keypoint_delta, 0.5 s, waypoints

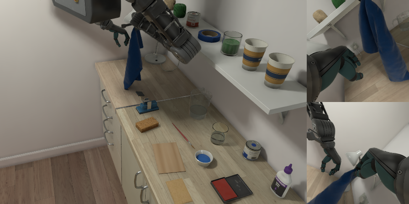R -67 556 1537, 4 82 56, -14 -55 82, 0, tips 15 39 125, 20 51 126, 3 49 126, -12 47 122. L -156 711 1643, 17 99 4, -95 17 -28, 26, tips 14 -27 125, 21 -67 125, 4 -67 125, -13 -68 122. Base. Camera 958, 3 57 82, 100 -6 0

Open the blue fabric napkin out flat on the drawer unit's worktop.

R481500506538487509550484507t501515495i500491497m501496498r500501500 L500500500496500500504499502t500499500i500500500m500501500r500500500
